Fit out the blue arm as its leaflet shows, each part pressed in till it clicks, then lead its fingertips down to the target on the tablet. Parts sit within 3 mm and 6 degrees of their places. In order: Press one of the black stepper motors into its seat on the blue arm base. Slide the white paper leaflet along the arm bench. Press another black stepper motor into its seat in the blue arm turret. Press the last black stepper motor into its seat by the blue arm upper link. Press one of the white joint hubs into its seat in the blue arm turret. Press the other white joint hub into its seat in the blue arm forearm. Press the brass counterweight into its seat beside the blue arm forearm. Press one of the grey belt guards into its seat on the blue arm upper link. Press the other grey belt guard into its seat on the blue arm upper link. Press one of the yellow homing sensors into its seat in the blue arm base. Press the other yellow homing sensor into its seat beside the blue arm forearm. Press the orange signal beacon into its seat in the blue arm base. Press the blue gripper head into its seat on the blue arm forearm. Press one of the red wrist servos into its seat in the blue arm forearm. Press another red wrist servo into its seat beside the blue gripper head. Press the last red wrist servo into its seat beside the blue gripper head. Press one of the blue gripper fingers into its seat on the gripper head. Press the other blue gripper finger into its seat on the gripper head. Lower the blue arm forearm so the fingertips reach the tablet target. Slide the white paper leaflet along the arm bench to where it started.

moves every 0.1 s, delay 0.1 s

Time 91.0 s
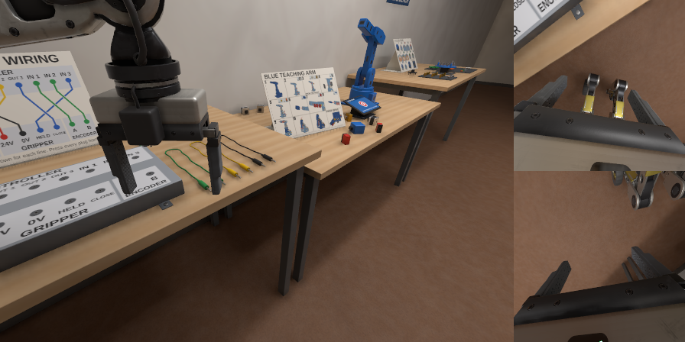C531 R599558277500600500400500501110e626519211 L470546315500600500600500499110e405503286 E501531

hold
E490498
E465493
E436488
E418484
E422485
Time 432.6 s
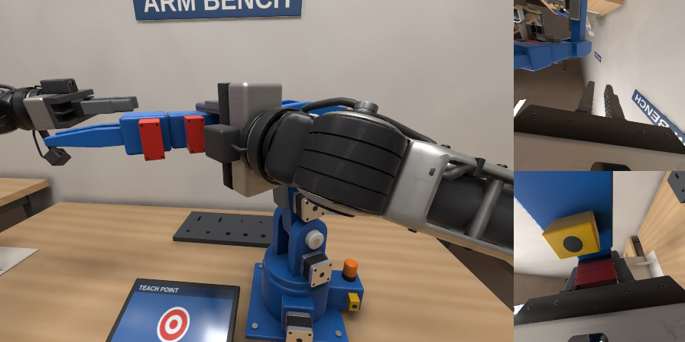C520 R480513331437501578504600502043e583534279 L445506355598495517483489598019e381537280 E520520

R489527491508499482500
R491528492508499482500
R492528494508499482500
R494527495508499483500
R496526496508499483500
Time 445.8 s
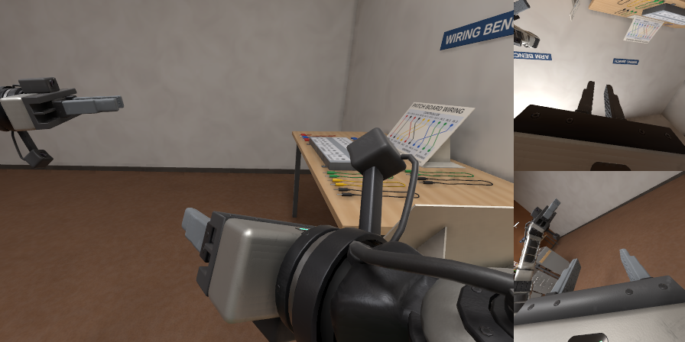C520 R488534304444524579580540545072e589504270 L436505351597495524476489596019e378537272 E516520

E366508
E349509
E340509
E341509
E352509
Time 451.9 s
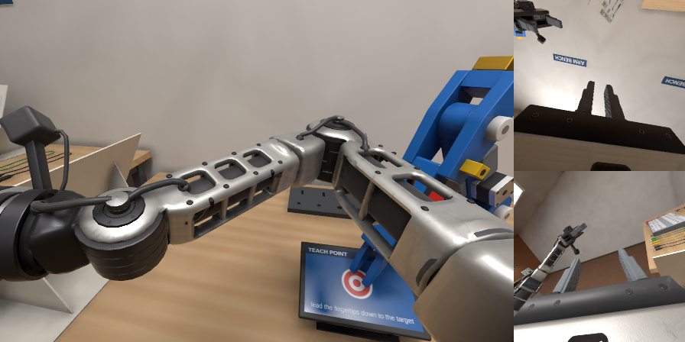C525 R417523279404483479475522594067e528532334 L363503256543495590410489542019e388535161 E465525

R486492510523490515497
R487495511526492513500
R488499513529494510497
R489501515532496506500
R489502516534498503497
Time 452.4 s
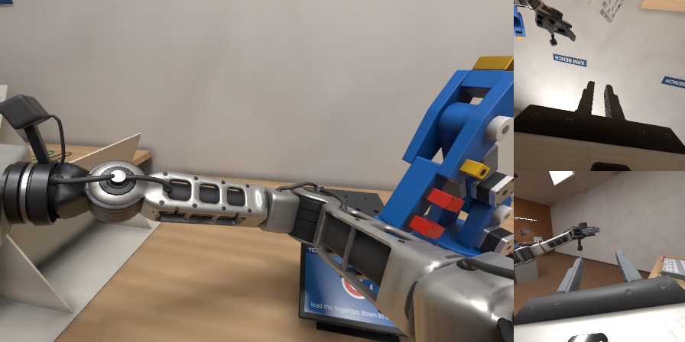C525 R410520286415476453460472587057e522559329 L363503256543495590410489542019e388535161 E465525

R489504518534501500500
R490506520533504496497
R492508523533506493500
R493508526532508491497
R494510528531510488500
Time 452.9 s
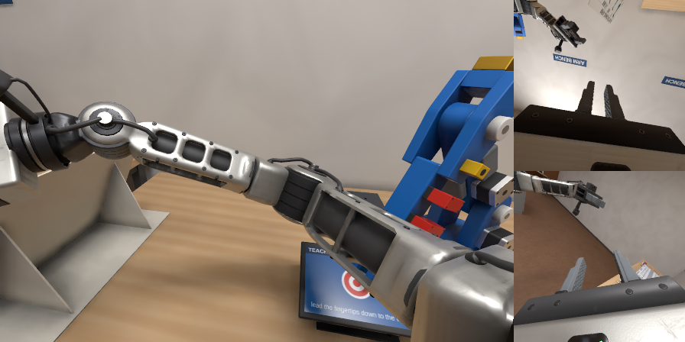C525 R404522296414510450459427555051e518545331 L363503256543495590410489542019e388535161 E465525

R496510530529512487497
R499509531528513485500e502449494
R501510533527514484497
R503509534526516483500
R505510535524517482500
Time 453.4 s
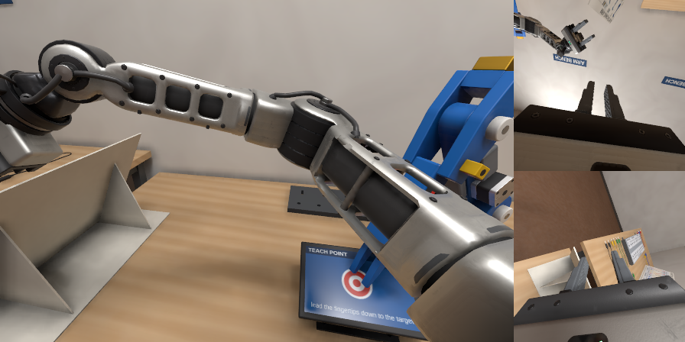C525 R403528312415550485448418522042e518519329 L363503256543495590410489542019e388535161 E465525

R507508535523517481500
R509509537523518481500
R510509538522519481500
R511510538521519481497
R511512537519518482500
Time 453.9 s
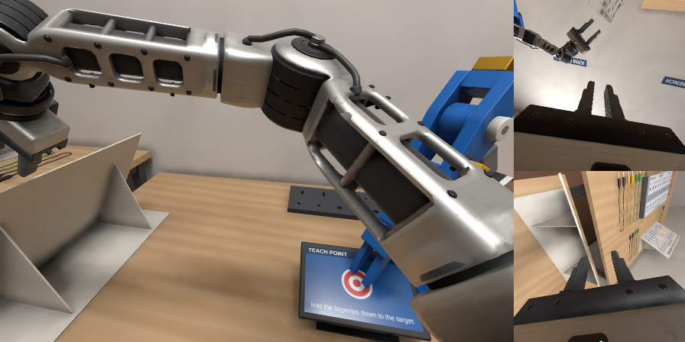C525 R407532332440571536427433510042e511504319 L363503256543495590410489542019e388535161 E465525

R510513535517517484500
R506513529512513488500
R501512520507508493500
R500509510503503497500
R500504503
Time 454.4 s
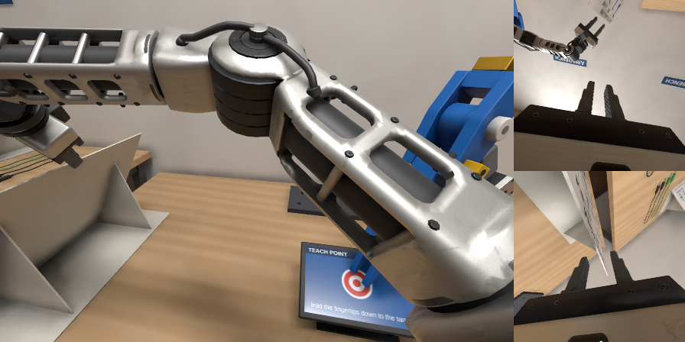C525 R410538349471569567415449515039e499504310 L363504256543495590410489542019e388535161 E465525

hold
hold
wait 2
R498505504
R496510509500501500500
R494515515
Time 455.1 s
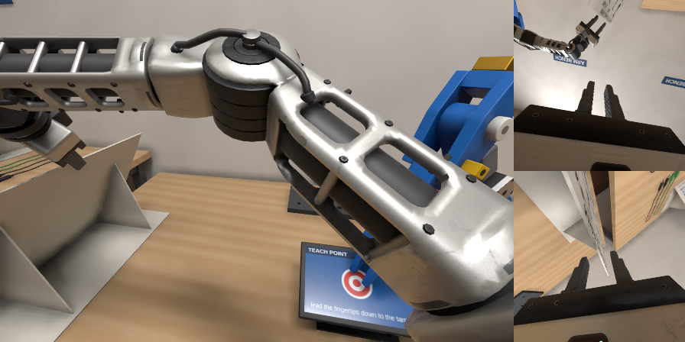C525 R410539350472568567415450515039e498505311 L363503256543495590410489542019e388535161 E465525

R493517517
R494516516
R495512511
R497506506
R499502502
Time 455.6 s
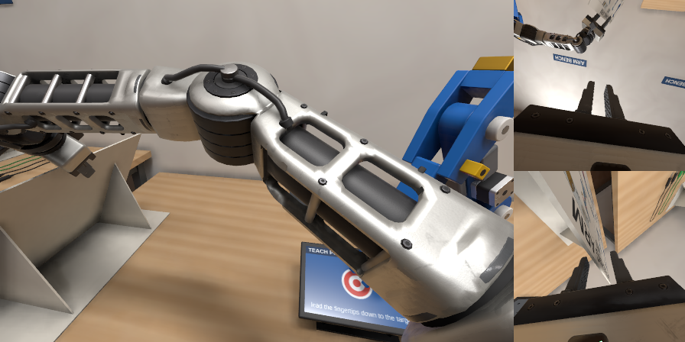C525 R407547358473568568415450516039e494512311 L363504256543495590410489542019e388535161 E465525

hold
R500500500500500500461
hold
hold
hold
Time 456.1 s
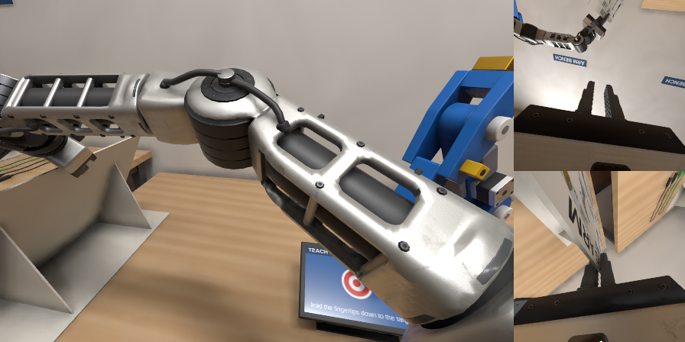C525 R407548358472568568415450516002e493512310 L363503256543495590410489542019e388535161 E465525

hold
R500498500
R500496500
R500492500
R500489499
R500491499
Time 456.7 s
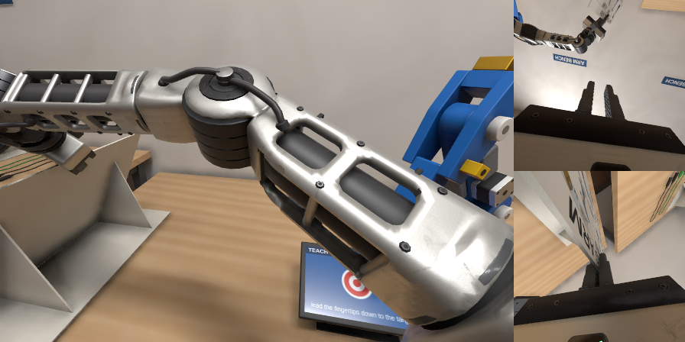C525 R407546358473569568414451516003e493512310 L363504256543495590410489542019e388535161 E465525

R500495500
hold
hold
R499494500
R499490500
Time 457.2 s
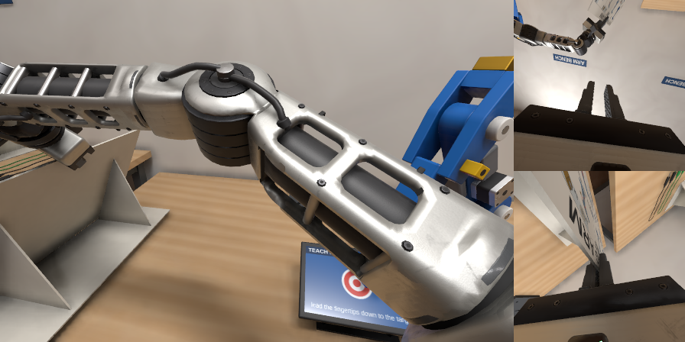C525 R407545358473569568415450516003e493511310 L363503256543495590410489542019e388535161 E465525

R500492499501500501500
hold
hold
hold
R500504500499500501500
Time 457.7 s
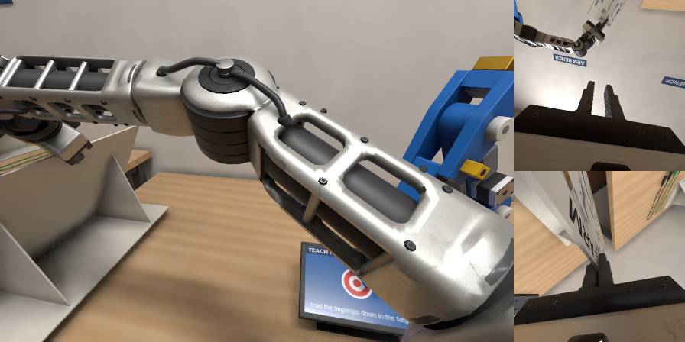C525 R407542358473568568415450516003e493510309 L363504256543495590410489542019e388535161 E465525

R500508500
R500510500
R500508500
R500507500
R500505500
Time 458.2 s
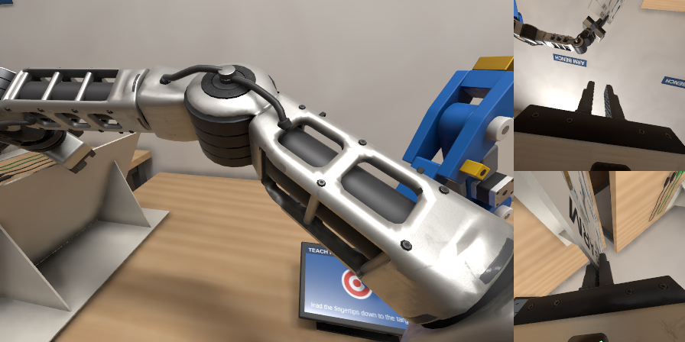C525 R407546358472568568415450516003e494511310 L363504256543495590410489542019e388535161 E465525

R500503500
hold
hold
R500500500500500500540
hold
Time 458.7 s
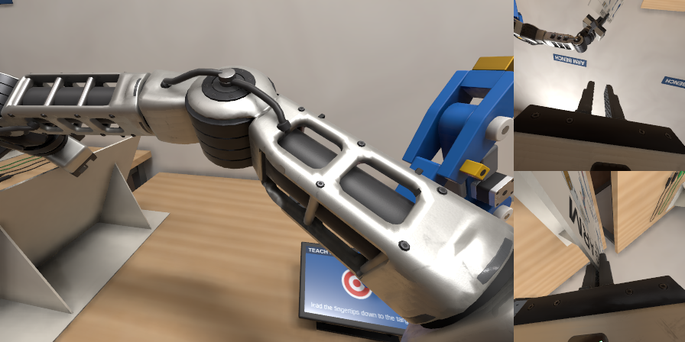C525 R407548358472568568415450516005e494512311 L363504256543495590410489542019e388535161 E465525

hold
hold
R500500499
R502495494
R505488488
R507483484
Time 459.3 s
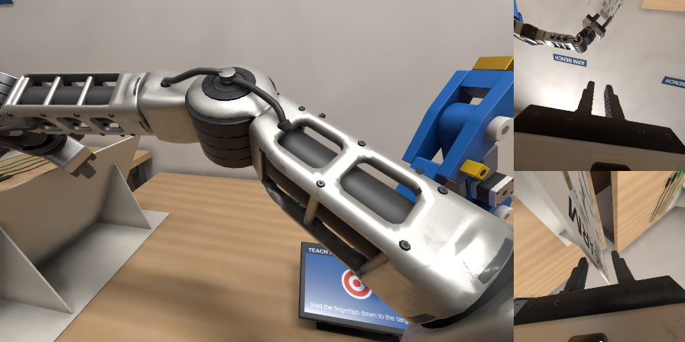C525 R407547357472568568415450516043e494511311 L363504256543495590410489542019e388535161 E465525

R507482483
R508484484498503502500
R511485486495506506500
R514486490492512511500
R517488495489517515500
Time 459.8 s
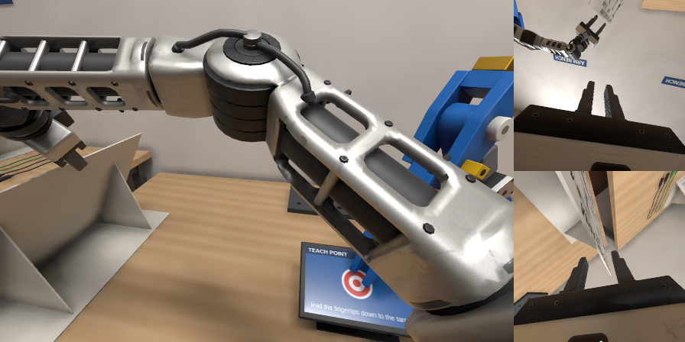C525 R412538349472569567418447521043e499504311 L363504256543495590410489542019e388535161 E465525

R518491498487521519500
R519491500486524521500
R520490501486525521500
R519490502486526521500e519492506
R519491503487526521500
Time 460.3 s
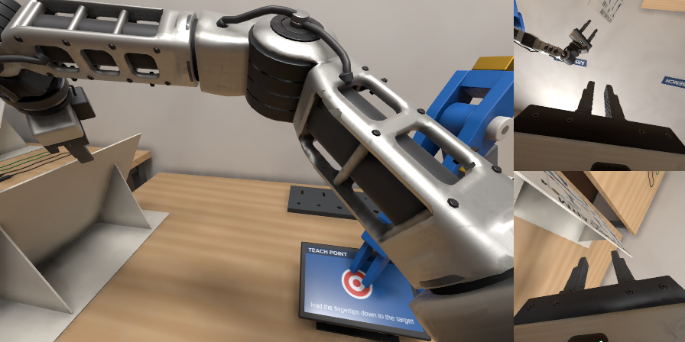C525 R421533348472574561455434560043e508500316 L363504256543495590410489542019e388535161 E465525

R520490502487526520500
R520490502487526520500
R520490502487527521500
R520490502487527521500
R520489502487526520500
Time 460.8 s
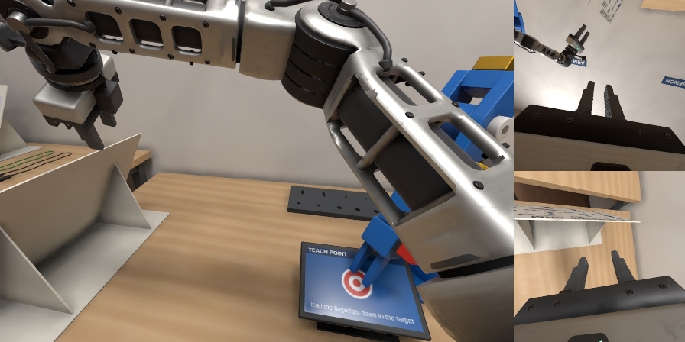C525 R432527349471578556515446583043e519497319 L363503256543495590410489542019e388535161 E465525

R520489502487526520500
R520489502487527520500
R520488501487527520500
R520488501488526520500
R519488501488525519500
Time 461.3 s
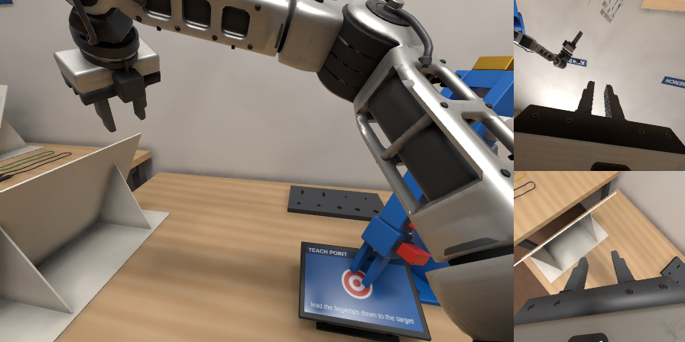C525 R443521350468579552569482571043e530496322 L363503256543495590410489542019e388535161 E465525

R516489501489522518500
R512492501492517514500
R508495501495512509500
R504497500497506504500
hold
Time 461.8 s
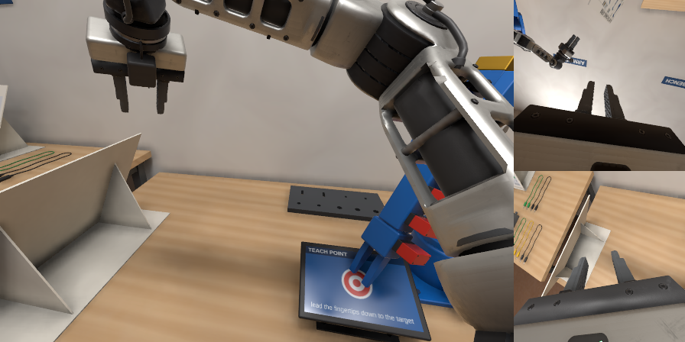C525 R450516351463578551589513544043e539496324 L363503256543495590410489542019e388535161 E465525

R500500500500500500500
hold
B500500501
B500500506
B500500516
R500500500 B500500528
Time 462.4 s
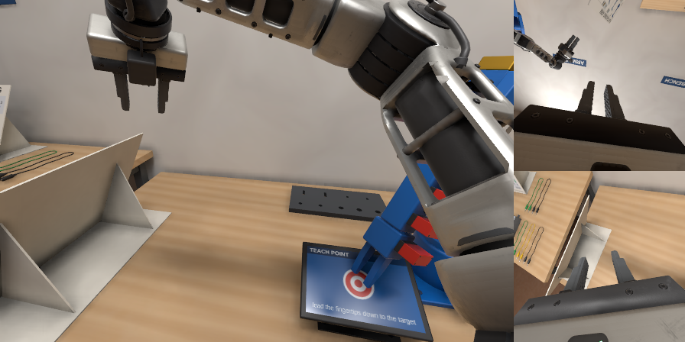C525 R451516351463578551590516541043e540496323 L363503256543495590410489542019e388535161 E465525

L499500499 B500500540
R499500499 L499500498 B500500551
B500500560
B500500567
R499500500 B500500572
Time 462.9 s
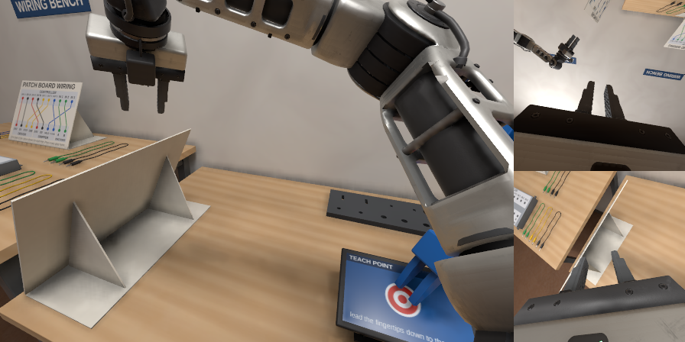C525 R450516350463578551590516541043e542496323 L363503256543495590410489542019e387535164 E465525

B500500576
L500500499 B500500579
B500500579
B500500577
B500500574
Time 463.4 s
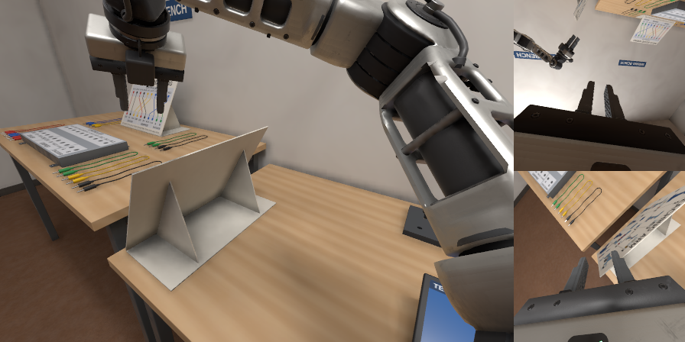C525 R450516350463578551590516541043e542496322 L363503255543495590410489542019e386535164 E465525

B500500569
B500500562
L501500501 B500500553
R501500500 B500500544
B500500533
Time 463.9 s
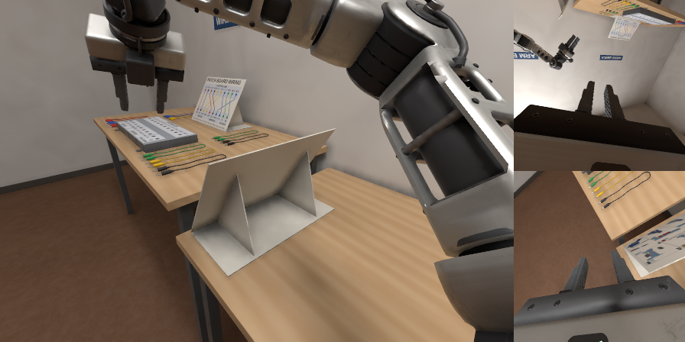C525 R450516350463578551590516541043e540496323 L363503256543495590410489542019e387535163 E465525

L500500501 B500500521
R501500501 B501500509
R502500501 L500500502 B507500502
R501500501 B520500499
B535500500
